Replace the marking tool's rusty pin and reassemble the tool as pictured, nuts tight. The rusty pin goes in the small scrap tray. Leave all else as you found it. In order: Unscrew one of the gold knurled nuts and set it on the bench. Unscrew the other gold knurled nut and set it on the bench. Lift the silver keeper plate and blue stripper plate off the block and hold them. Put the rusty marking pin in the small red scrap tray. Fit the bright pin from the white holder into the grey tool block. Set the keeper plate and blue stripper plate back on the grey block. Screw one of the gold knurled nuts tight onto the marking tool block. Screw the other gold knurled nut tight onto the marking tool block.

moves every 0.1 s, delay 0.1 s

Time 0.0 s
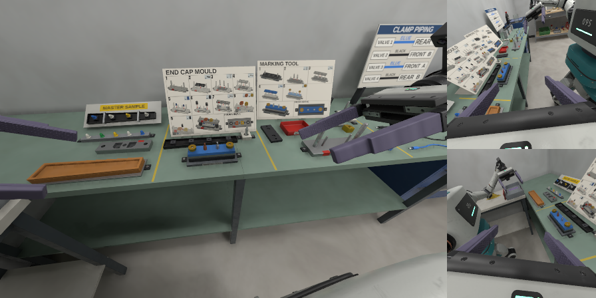C541 R543546307412547493513538592128e636529246 L425549300582549531532505405128e369561219 E483541

hold
B502500495
B508500483
B515500468
L501501502 B522499453
R501500501 B528498442
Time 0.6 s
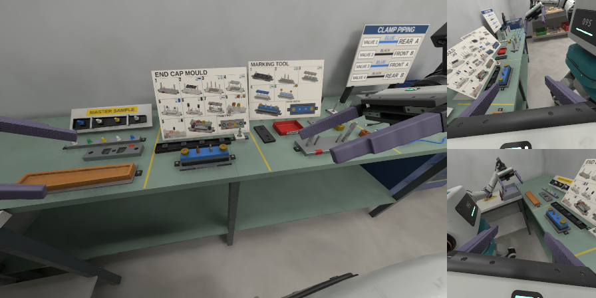C542 R547547309412547497517538591128e638530245 L430550306583548527528505404128e371562228 E483541

L501500501 B531498434
B532498432
B531498433
B529498439
B524499448
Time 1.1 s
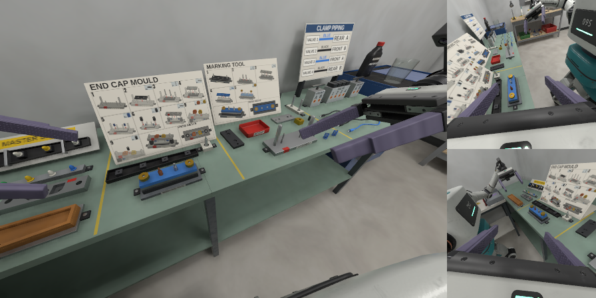C541 R546545307412547498518538591128e635529240 L429549306584549526527505404128e368561228 E483541

R500500499 B518500462
B511500477
R499500499
L499499499
hold
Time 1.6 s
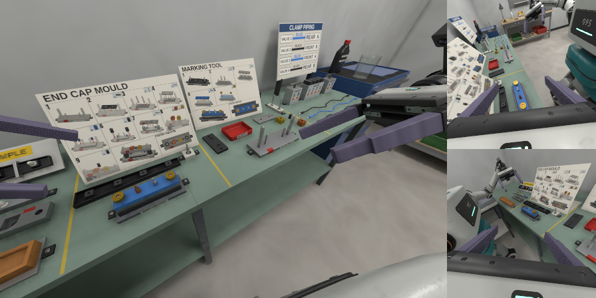C542 R544547306412547493513538592128e636530245 L426550299582549530532505405128e370562218 E483541

hold
hold
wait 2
E504501
E522503
E548507
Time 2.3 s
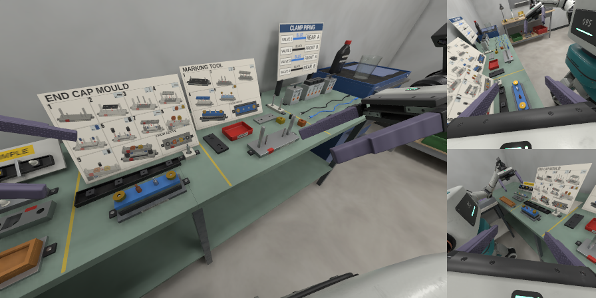C542 R544547306412547493513538592128e636530245 L426550299582549530532505405128e370562219 E484541

E568510
E568510
E547507
hold
hold
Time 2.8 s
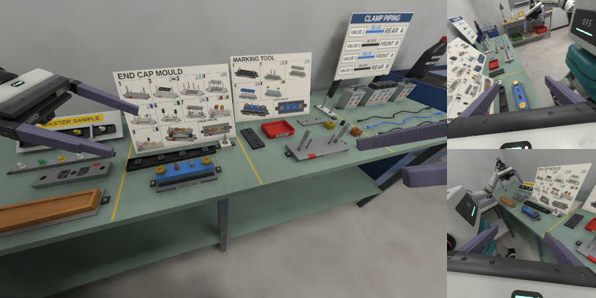C543 R562546287413547517537538585128e636529203 L447549311587549507506505400128e372561248 E501544

hold
hold
hold
hold
L506511503499499507500
L512523505499499515460
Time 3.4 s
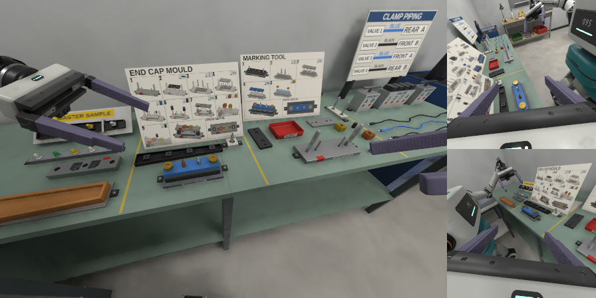C544 R566546284414547521541538583128e634529196 L453551315585552503501504400128e374560256 E502544

L516531507498498520460
L517534508498497523460
L514532509498497525460
L510529508498497526460
L507524507498497526468e522480531
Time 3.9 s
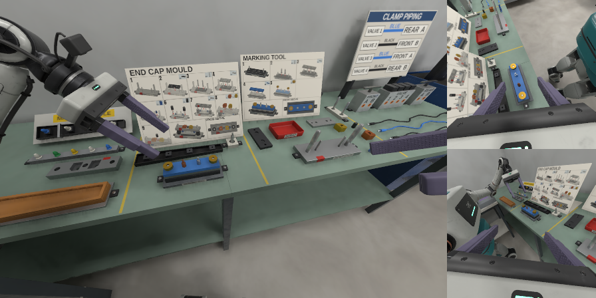C544 R566546284414547521541538583128e634529196 L461568319555584503504501400088e383556272 E502544

L504519505498498526500e520470528
L502513504498498526500e523466527
L500508503498497525500e524464524
Re500501500 L499504503499497522500e524465520
L498501502499498519500e521469514
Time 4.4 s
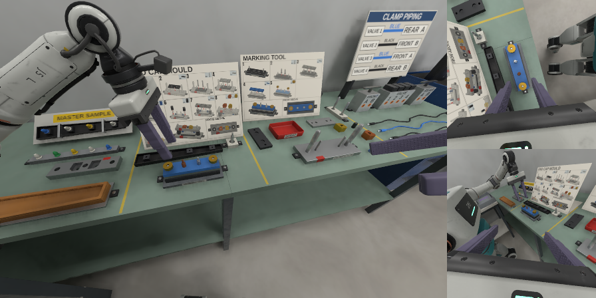C544 R566546284414547521541538583128e634530196 L462575321507600501509500400056e396538286 E502544

L499499501499499512500
Le504490502
hold
hold
L500501500
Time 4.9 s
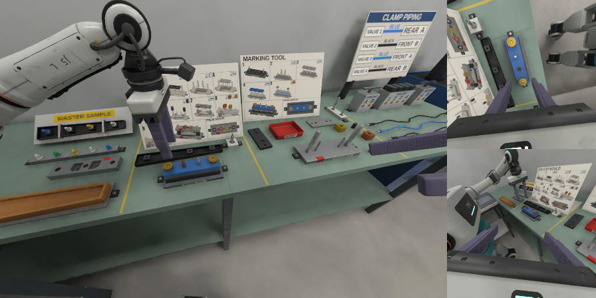C544 R566546284414547521541538583128e634529196 L462575321500600500510500400056e400533288 E502544

hold
L499502500500500500488
L495510499e493497495
L491519498e487496491
L489525498e484497489
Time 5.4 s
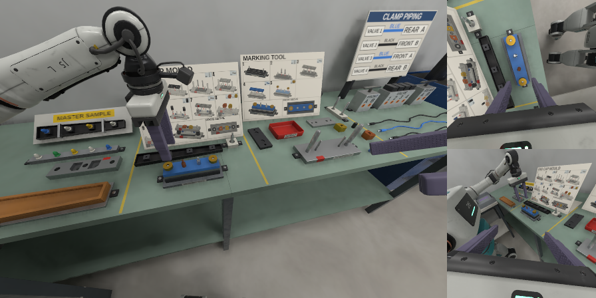C544 R566546284414547521541538583128e634530196 L460579321500600500510500400056e397531286 E502544

L489529498e487502491
L492528498e491508494
L496524499e495510497
L499519500
L500516500
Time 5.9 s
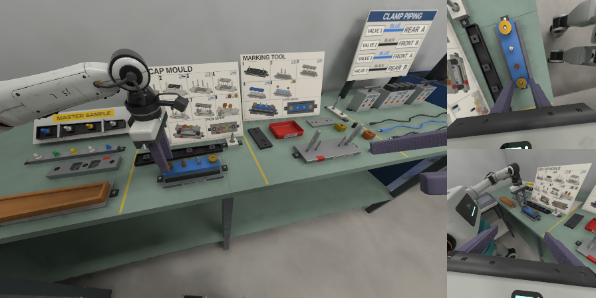C544 R566545284414547521541538583128e634529196 L456593320500600500509500400044e392534283 E502544

L500510500
hold
hold
L500500500500500500473
hold
hold
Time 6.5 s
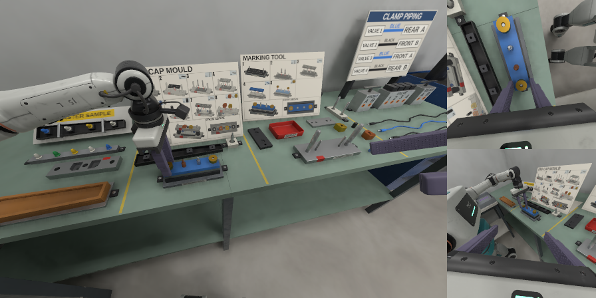C544 R566546284414547521541538583128e634529196 L456595320500600500509500400036e392536283 E502544

hold
hold
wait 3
L500500500500478500500
L500500500500455500500
L500500500500447500500
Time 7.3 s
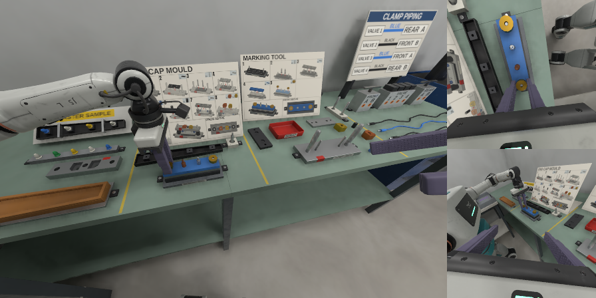C544 R566546284414547521541538583128e634529196 L456595320500600500532500405028e392536283 E502544

L500500500500447500500
L500500500500447500500e499495499
L500500499500446500500
L500500499500446500500
L500500499500447500500
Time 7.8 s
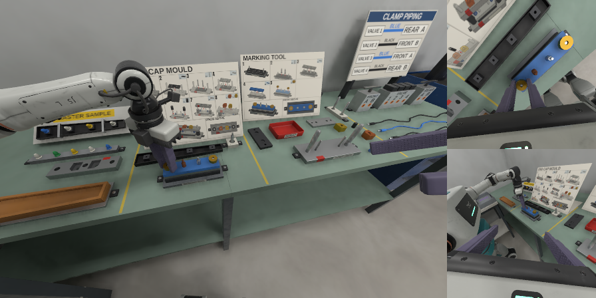C544 R566546284414547521541538583128e634529196 L456595320500600500597500478028e392535282 E502544

L500500499500447500500
L500500499500447500500
L501500499500447500500
L501500499500447500500
L501500499500447500500
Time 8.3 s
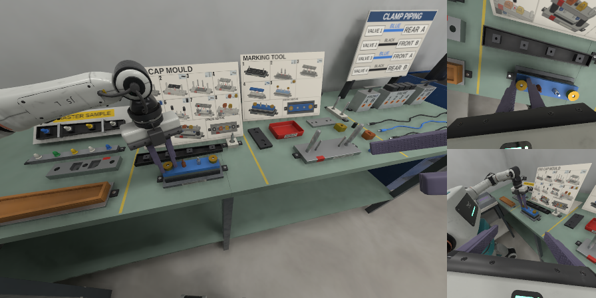C544 R566546284414547521541538583128e634529196 L456595320500600500571500571028e391535282 E502544

L501500499500447500500e502495501
L501500500500447500500
L501500500500450500500
L501500500500469500500
L501500500500489500500
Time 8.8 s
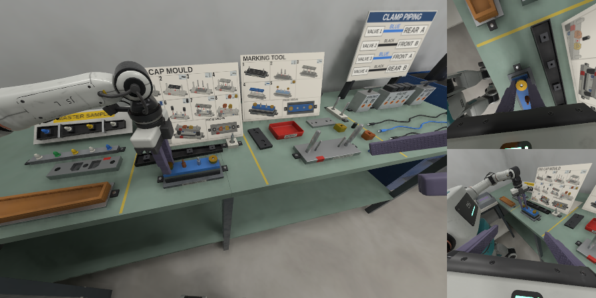C544 R566546284414547521541538583128e634529196 L456596320500600500484500599028e392534282 E502544

hold
hold
L501500500500501500510
L501500500500501500508
hold
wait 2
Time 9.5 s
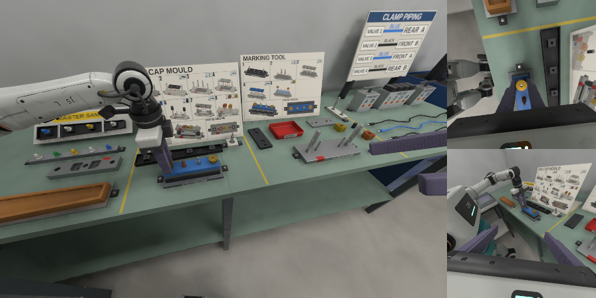C544 R566546284414547521541538583128e634529196 L456596320500600500480500598036e392534282 E502544

hold
L500500500500504500500
L500500500500523500500
L500500500500543500500
L500500500500552500500
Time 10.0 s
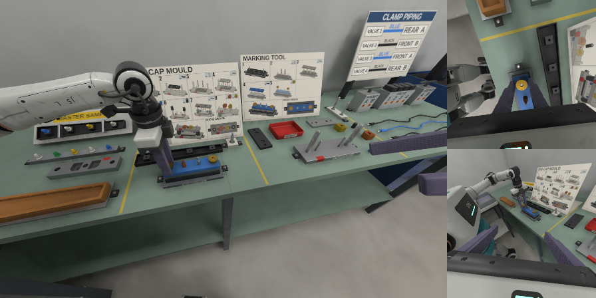C544 R566546284414547521541538583128e634529196 L456596320500600500504500600036e392534282 E502544

L500500500500554500500
L500500500500554500500e500500500
L500500500500554500500
L500499500500554500500
L500500500500554500500
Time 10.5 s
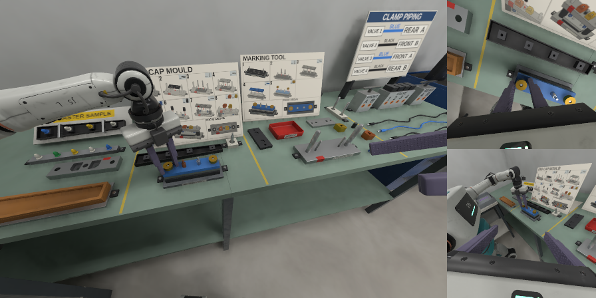C544 R566546284414547521541538583128e634529196 L456596320500600500587500548036e392535283 E502544

L500500500500554500500
L500500500500554500500e499498499
L500500500500554500500
L500500500500554500500
L500500500500554500500
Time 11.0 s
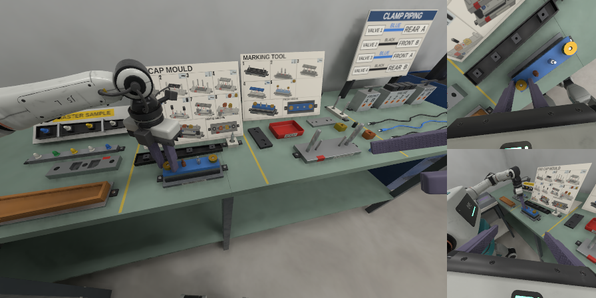C544 R566545284414547521541538583128e634529197 L456595320500600500587500450036e392535283 E502544

L500500500500554499500
L500500500500554499500
L500500500500554500500
L500500500500554501500e501499501
L500500500500554500500
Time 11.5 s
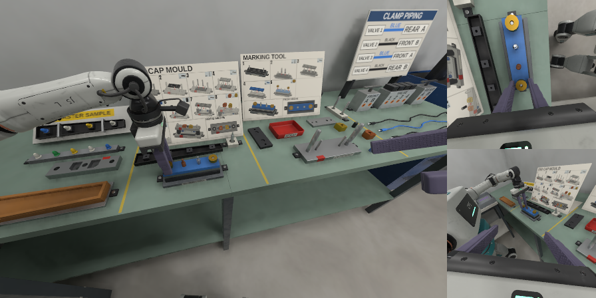C544 R566545284414547521541538583128e634529196 L456595320500600500492500400036e392536283 E502544

L500500500500554500500
L500500501500554500500
L500500500500554500500
L500500500500554500500
L500500500500554500500e499498499
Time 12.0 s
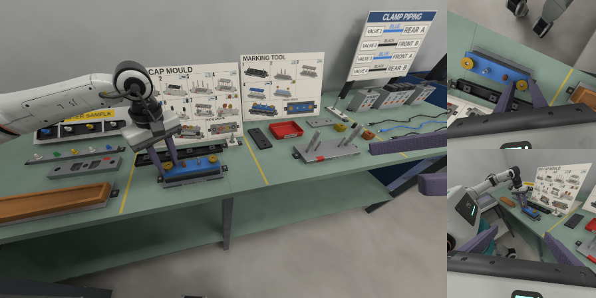C544 R566546284414547521541538583128e634529196 L456596320500600500415500447036e392538283 E502544

L500500500500554500500
L500500500500553501500
L500500500500553501500
L500500500500554500500
L500500500500551500500
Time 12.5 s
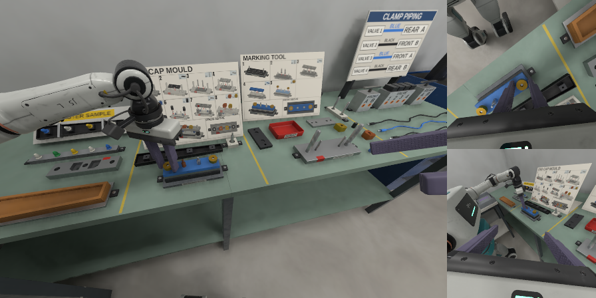C544 R566546284414547521541538583128e634529196 L456595320500600500410500545036e392537283 E502544

L499500500500531500500
L500500500500511500500
hold
L500500500500500500480
hold
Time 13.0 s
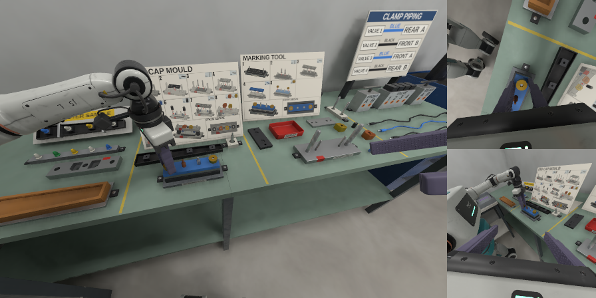C544 R566546284414547521541538583128e634529196 L456595320500600500434500575036e392538283 E502544

hold
hold
hold
hold
L500500500500496500500
L500500500500477500500
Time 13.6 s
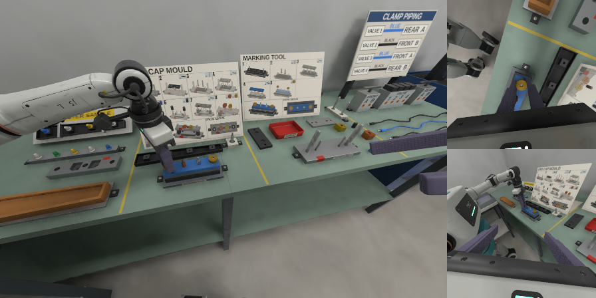C544 R566546284414547521541538583128e634529196 L456595320500600500433500575027e392538283 E502544

L500500500500457500500e499496499
L500500500500448500500
L500500500500446500500
L500500500500446500500
L500500500500446500500
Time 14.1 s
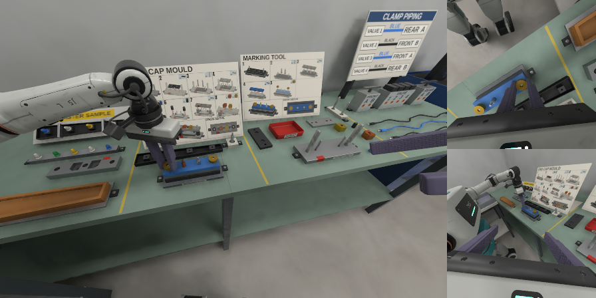C544 R566546284414547521541538583128e634529196 L456595320500600500401500490027e392537283 E502544

L500500500500446500500
L500500500500446500500e499496499
L501500500500446500500
L501500500500446500500
L501500500500446500500
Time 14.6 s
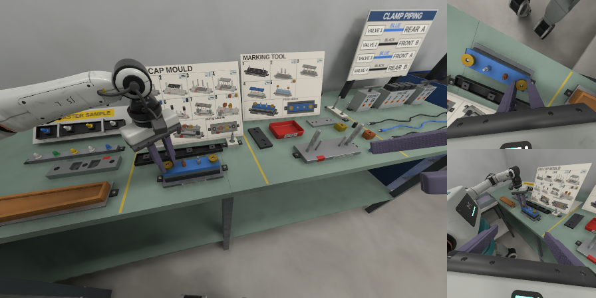C544 R566545284414547521541538583128e634529197 L456595320500600500449500414027e392535283 E502544

L500500500500446500500
L500500500500446500500
L501500500500446500500
L501500500500446500500
L501500500500446500500e500496500
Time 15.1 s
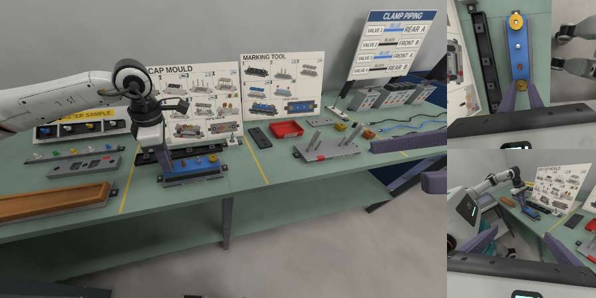C544 R566545284414547521541538583128e634529197 L456595320500600500547500412027e392536283 E502544

L501500500500446500500
L500500500500445500500
L500500500500445500500
L500500500500446500500
L501500500500446500500
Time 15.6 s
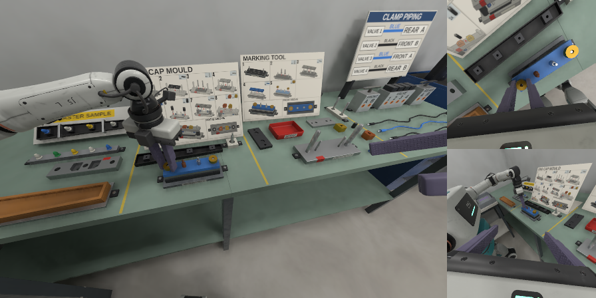C544 R566546284414547521541538583128e634529196 L456595320500600500600500495027e392535283 E502544

L501500500500446500500e499495499
L500500500500446500500
L500500500500446500500
L500500500500446500500
L500500500500446500500
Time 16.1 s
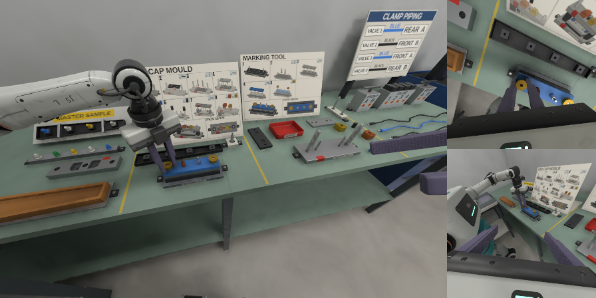C544 R566546284414547521541538583128e634529196 L456595320500600500556500583027e392534282 E502544

L500500500500446500500
L500500500500450500500
L500500500500469500500
L500500500500489500500
hold
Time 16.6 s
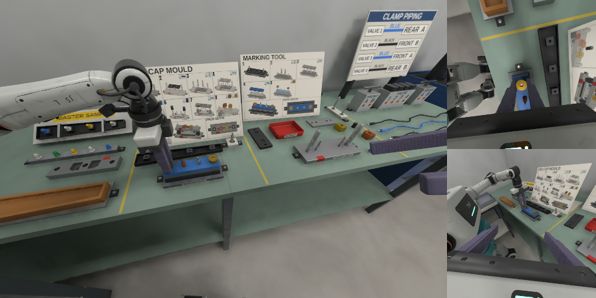C544 R566546284414547521541538583128e634529196 L456595320500600500481500598027e392534282 E502544

hold
L500500500500500500510
hold
hold
hold
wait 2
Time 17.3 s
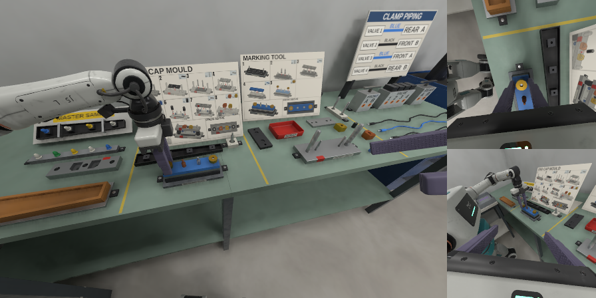C544 R566546284414547521541538583128e634529196 L456595320500600500480500598037e392534282 E502544

L500500500500504500500
L500500500500523500500
L500500500500543500500e500499500
L500500500500552500500
L500500500500554500500
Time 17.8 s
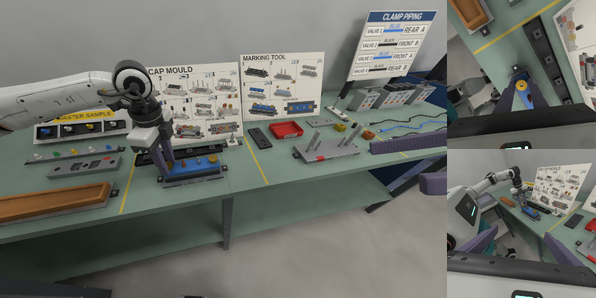C544 R566546284414547521541538583128e634529196 L456595320500600500534500594037e392534282 E502544

L500500500500554500500
L500500500500554500500
L500500500500554500500
L500500500500554500500e499498499
L500500500500554500500
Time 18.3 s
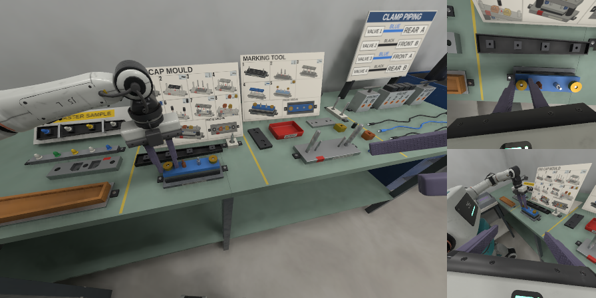C544 R566546284414547521541538583128e634530196 L456595320500600500598500520037e392535283 E502544

L500499500500554500500
L500500500500554500500
L500501500500554500500
L501500500500554500500
L501500500500554499500
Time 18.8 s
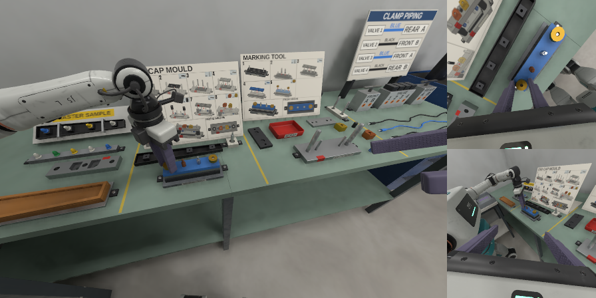C544 R566545284414547521541538583128e634529196 L456594320500600500567500426037e392535283 E502544

L500500500500554500500e500499500
L499500500500554500500
L500500500500554500500
L500501500500554500500
L500500500500554500500
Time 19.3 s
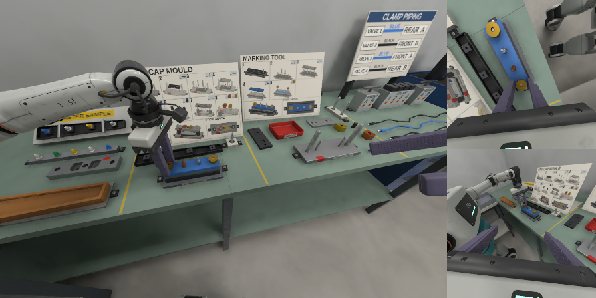C544 R566546284414547521541538583128e634529196 L456595320500600500471500404037e392536283 E502544

L500499500500554500500
L500500500500554500500e500499500
L500500500499554500500
L500500500500554500500
L500500500500554500500
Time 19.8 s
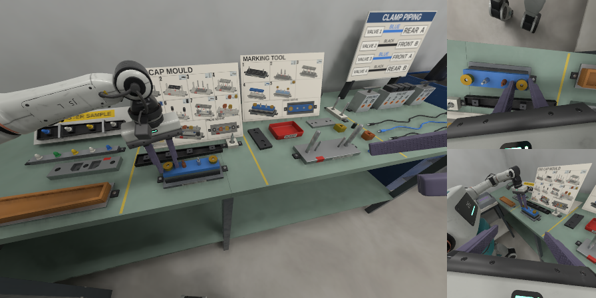C544 R566546284414547521541538583128e634529196 L456595320500600500403500475037e392537283 E502544

L500500500500554501500
L500500500500554500500
L500500500500554500500e499499499
L500500500500550500500
L500500500500531500500
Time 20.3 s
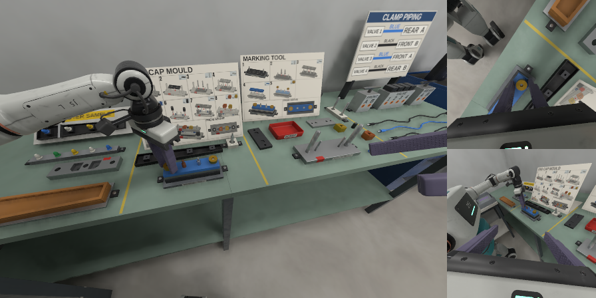C544 R566546284414547521541538583128e634529196 L456595320500600500427500568037e392538283 E502544

hold
hold
L500500500500500500480
hold
hold
hold
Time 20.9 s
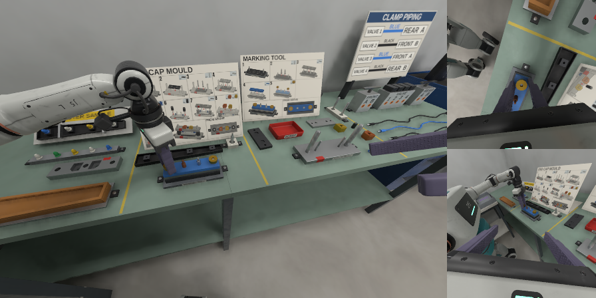C544 R566546284414547521541538583128e634529196 L456596320500600500434500575029e392538283 E502544

L500500500500496500500
L500500500500477500500
L500500500500457500500
L500500500500448500500
L500500500500446500500e499497499
